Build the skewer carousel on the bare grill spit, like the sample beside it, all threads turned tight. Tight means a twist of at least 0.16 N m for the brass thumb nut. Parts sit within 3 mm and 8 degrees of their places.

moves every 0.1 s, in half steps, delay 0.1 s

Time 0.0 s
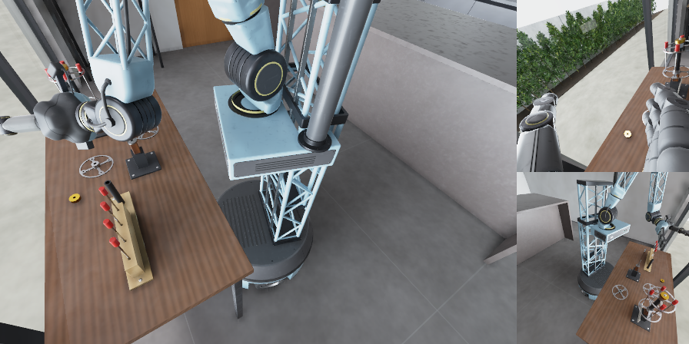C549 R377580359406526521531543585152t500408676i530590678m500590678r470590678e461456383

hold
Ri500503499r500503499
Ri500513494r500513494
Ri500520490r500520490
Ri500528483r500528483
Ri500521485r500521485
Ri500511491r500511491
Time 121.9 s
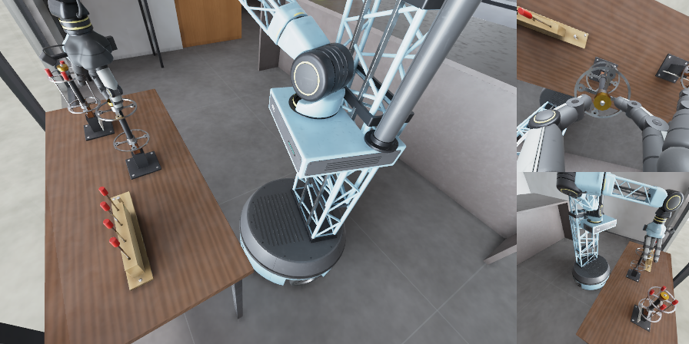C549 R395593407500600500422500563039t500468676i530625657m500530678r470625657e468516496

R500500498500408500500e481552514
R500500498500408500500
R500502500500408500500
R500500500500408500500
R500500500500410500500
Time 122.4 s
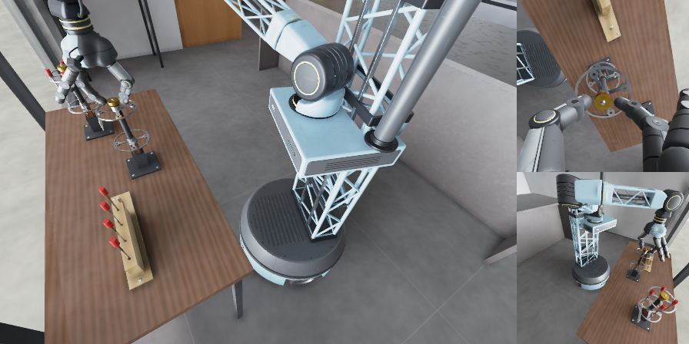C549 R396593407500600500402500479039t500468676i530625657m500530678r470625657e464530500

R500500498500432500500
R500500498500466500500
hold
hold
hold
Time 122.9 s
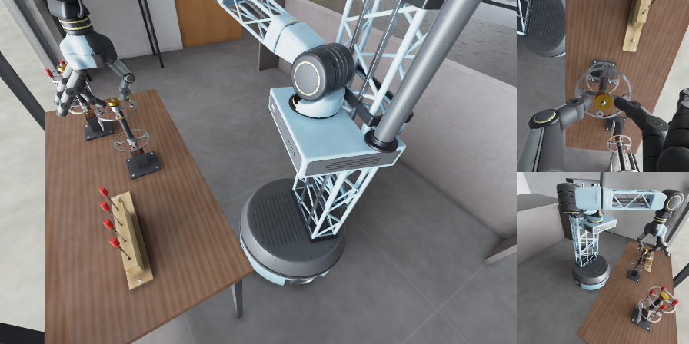C549 R396593407500600500418500443039t500468676i530625657m500530678r470625657e462534501

hold
hold
R500502500
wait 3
Rt500503500m500498500
Rt500505500m500495500
Rt500505500m500495500
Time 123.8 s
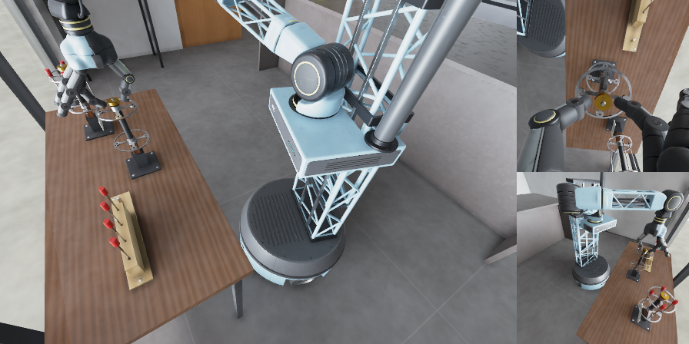C549 R396593407500600500418500443037t500469676i530625657m500529678r470625657e462534500

Rt500505500m500495500
Rt500505500m500495500
Rt500501499m500498499
Rt500511496i500496503m500483494r500496503
Rt500520492i500493506m500469486r500493506
R500500500500508500500t500526489i500493506m500461481r500492506
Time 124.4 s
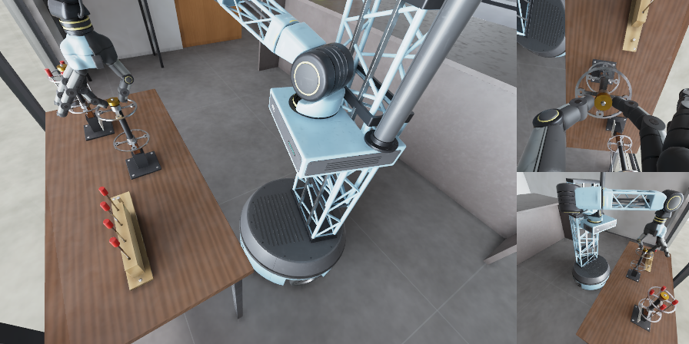C549 R395593407500600500418500443027t500474676i530622659m500524678r470622659e462534501

R500498500500538500500i500492506r500492506
R500498500500570500500t500526489i500492506r500492506
R500498498502588500500i500492506r500492505e512462492
R500498500502592500500i500492505r500492505
R500498500500592500500i500492505r500492505
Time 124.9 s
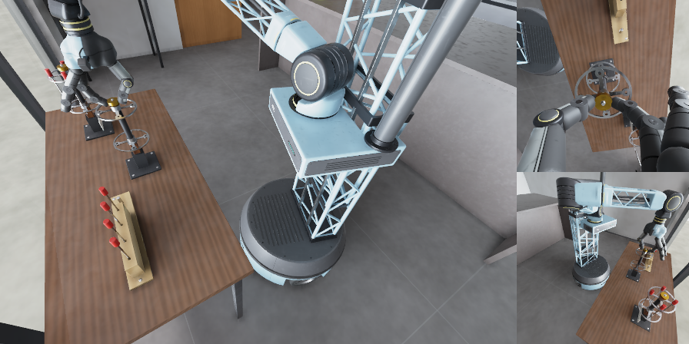C549 R395593407500600500402500480025t500475675i530612667m500523677r470611667e464529500

R500498500500590500500i500493504r500492505
R500498500500590500500i500493504r500492504
R500498500500592500500i500494503r500492504
R502498500500594500500i500495502r500493504
R500498500500594500500
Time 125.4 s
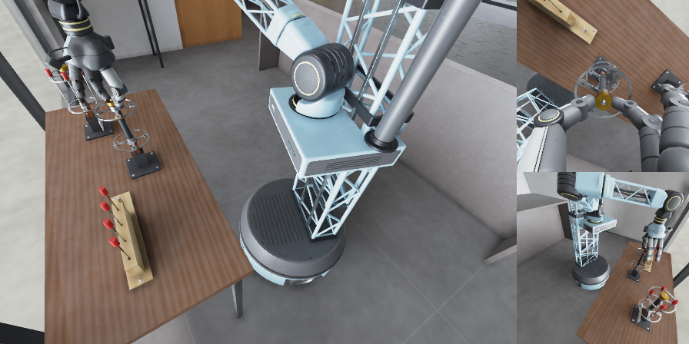C549 R395593407500600500423500564024t500476675i530600674m500523677r470598674e469515495

R500498500500594500500i500496502
R500498500500594500500
R500498502500594500500e519456479
R500498500500596500500
R500498502500596500500
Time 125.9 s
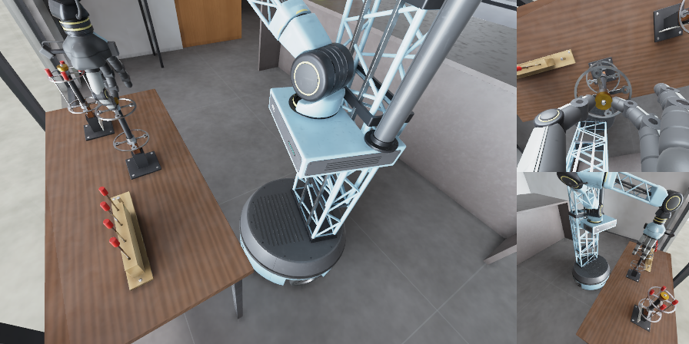C549 R396593407501600500495500600024t500476675i530595676m500523677r470595677e473503489

R500498502500598500500
R500498502500598500500
R500498502502598500500
R502498502502598500500
R501498504500598500500
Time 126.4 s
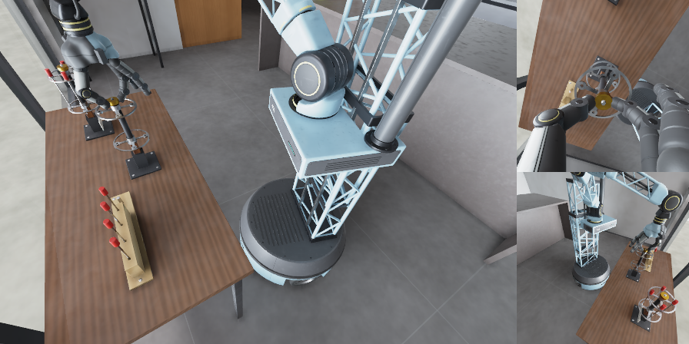C549 R395593406500600500573500569024t500476675i530595676m500523677r470595677e478490479

R501498504500600500500
R499498504500600500500
R500498502502602500500
R502498502502602500500
R502498502502602500500
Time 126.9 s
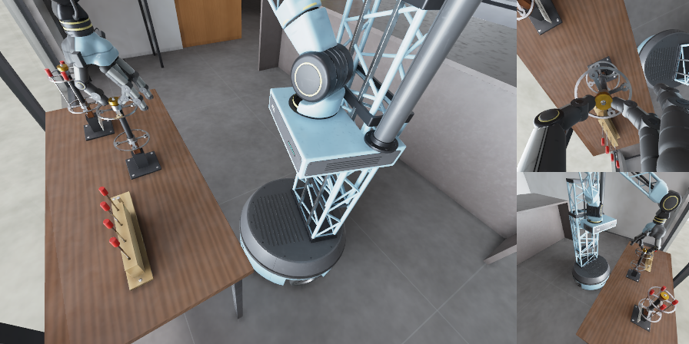C549 R395593407500600500599500487024t500476675i530595676m500523677r470595677e483478466

R502498502500602500500
R502498502500602500500e512472453
R502498502500602500500
R502498500500602498500
R504498501500602498500
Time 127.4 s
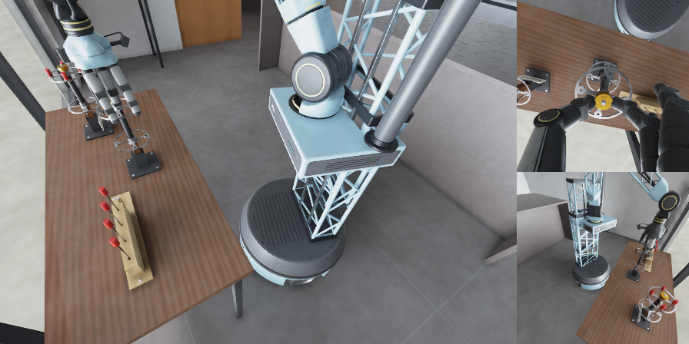C549 R395593407500600499551500414024t500476675i530595676m500523677r470595677e486471454

R504498501502602500500
R504498501502600500500
R502498500502598500500
R502498500500598500500
R502498500500598500500e505488466
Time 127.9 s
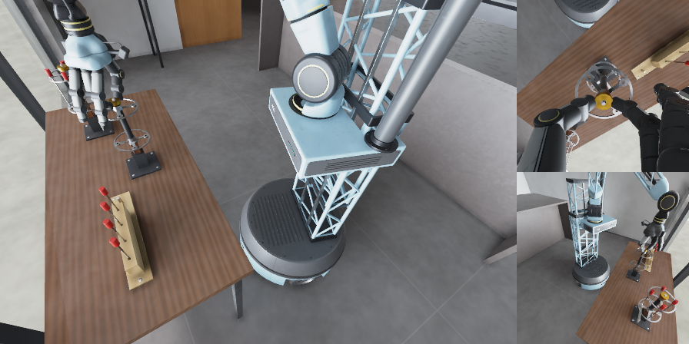C549 R395594407500600500466500406024t500476675i530595676m500523677r470595677e488466442

R500498500500582500500
R500498500502558498500
R500498500502544498500
R502498498500538500500
R502498500500538500500
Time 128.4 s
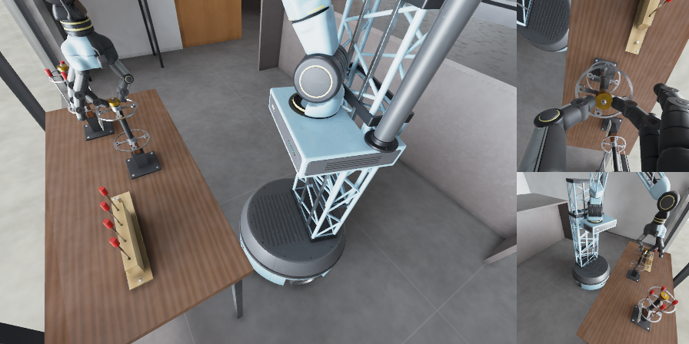C549 R395594407500600500419500441023t500476675i530595676m500523677r470595677e489465437

R502498500500532500500
R500498502500518500500
R500498502500508500500
R500498502
hold
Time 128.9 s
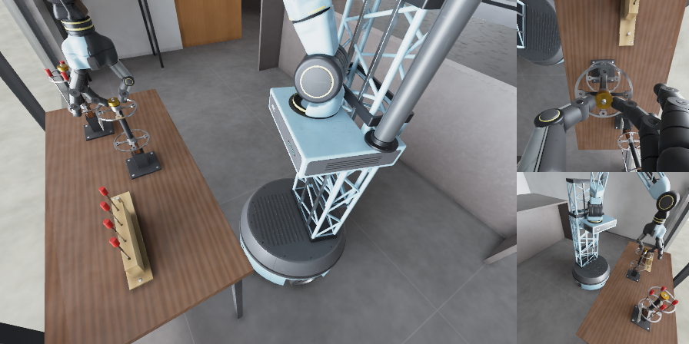C549 R395594407500600499410499457023t500477675i530595676m500523677r470595677e489464436

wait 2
Rt500521491m500466484
Rt500510497m500484495
Rt500499500m500499500
Rm500501500
hold
Rt500500499m500500499
Rt500498500m500500499
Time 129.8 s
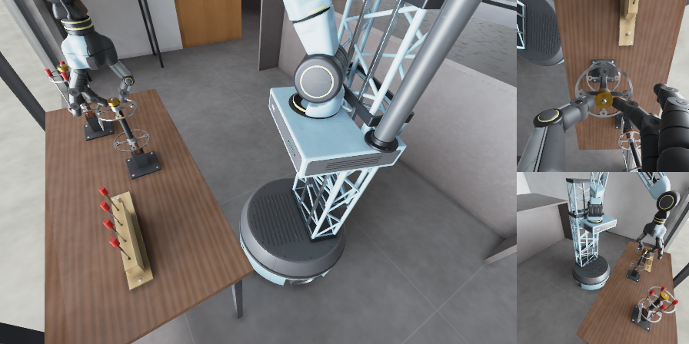C549 R395593407500600499410500457028t500475675i530595676m500526678r470595677e489464436

Rt500494500i500505497m500504500r500505497
Rt500493500i500517491m500505500r500517491
Rt500495500i500517490r500517491
R500500500500498500500i500516490m500501500r500516490
R500500500500472500500i500512491r500511492
R500500500500434500500i500511491r500509493
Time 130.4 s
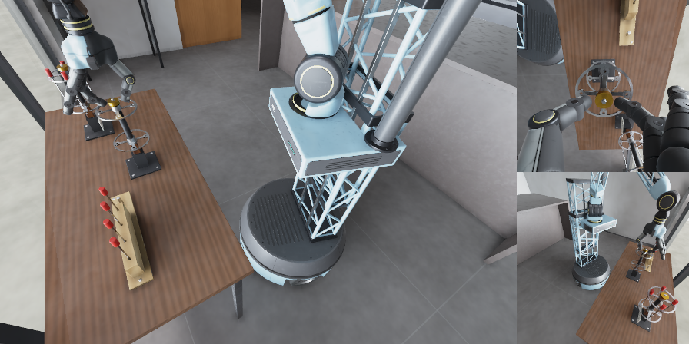C549 R395593407500600500413500451039t500468675i530616664m500530678r470616665e489464436

R502500502500410500500i500508493r500508493
R502500500500402500500r500506495
R500500500500402500500t500500501r500504496
R500500500500428500500m500500501r500504496
hold
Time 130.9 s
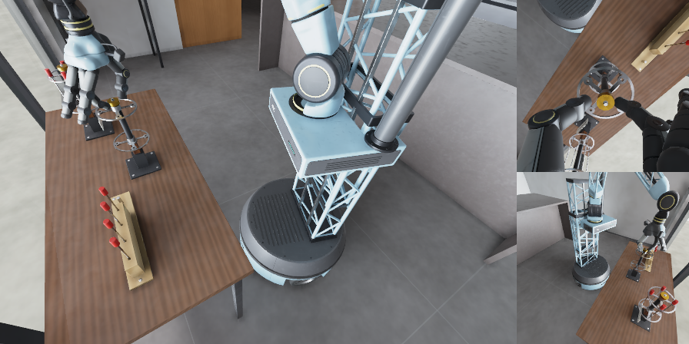C549 R395593407500600500472500404039t500468676i530624657m500530678r470621660e488466444

R500500500500494500500r500503497
hold
hold
Rt500503500m500497500
Rt500506500m500494500
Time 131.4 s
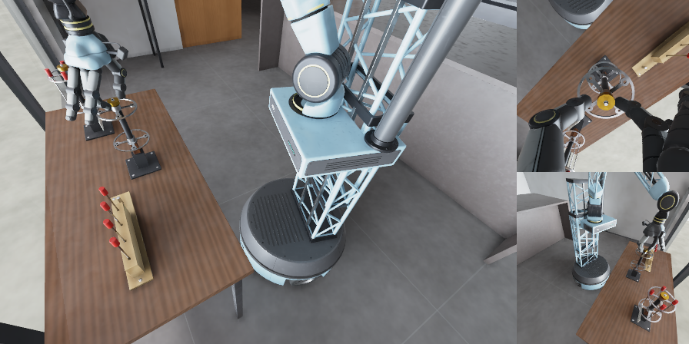C549 R395593407500600500475500403038t500468676i530624657m500530679r470620661e488467444

hold
Rt500506500m500499500
Rt500506500m500501499
Rt500506500m500501499
Rt500506500
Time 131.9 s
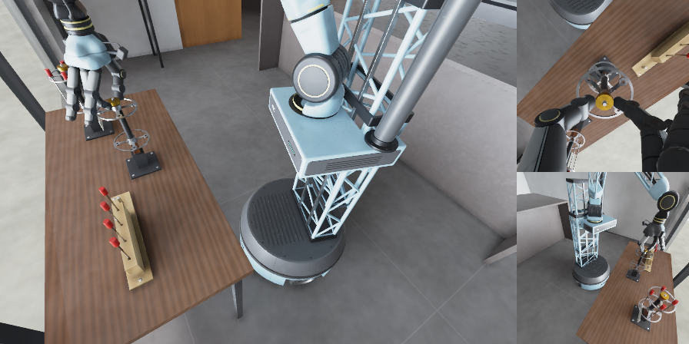C549 R395593407500600500475500403029t500476676i530624657m500528678r470620661e488467444

Rt500503500
Rt500507497i500499501m500487496r500503497
Rt500515493i500493506m500471490r500499500
Rt500524488m500459481r500496503
Rt500524488i500492506r500494504
R500498500500504500500t500525488i500492506m500460481r500495503
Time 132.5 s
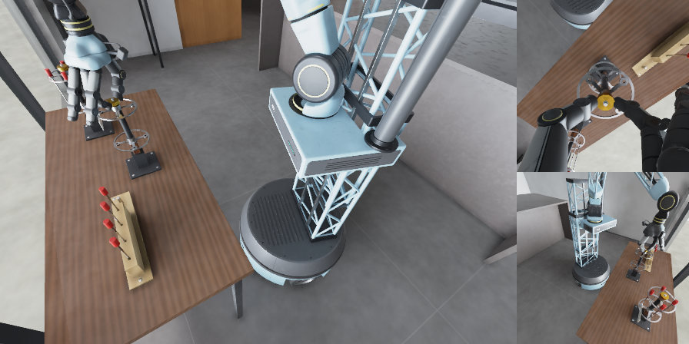C549 R395594407500600500475500403023t500480675i530618662m500526678r470614666e488467444

R500498500500516500500i500492506r500498502e499504512
R500498500500528500500i500492505r500501500e499506514
R500498500500534500500i500492505r500502499
R500496500500534500500i500492505
R500498500500536500500i500492505r500499500
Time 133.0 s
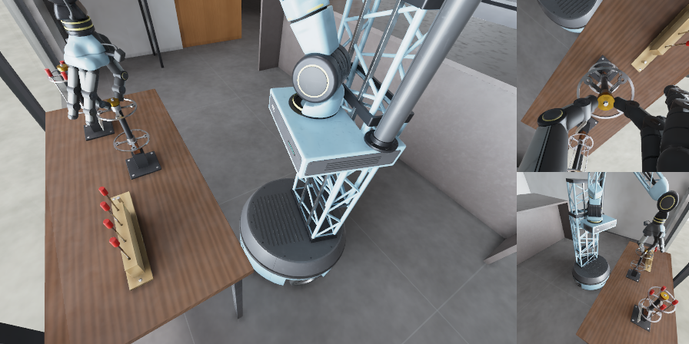C549 R395594407500600499460499409023t500481675i530607670m500527677r470609670e488467446

R500498500500532500500i500493504
R500498500500520500500r500498501
Rr500494503
hold
Ri500498501r500495503
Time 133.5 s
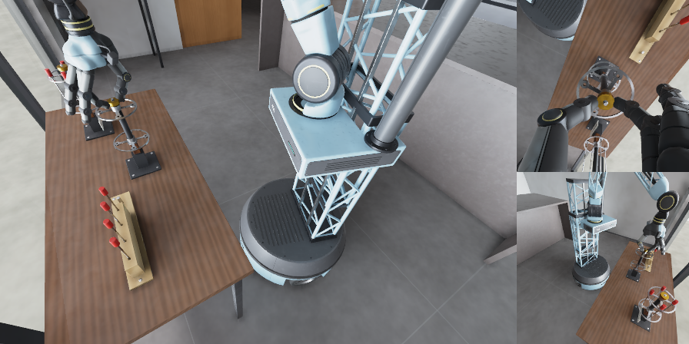C549 R395594407500600499442499418023t500480675i530599675m500526677r470606671e488466443

Rr500495503
hold
Rt500522490i500499500m500464484r500498501
R500496500t500510496m500483495r500501499
Rt500499500i500501500m500499500r500502499
R500496500m500501500
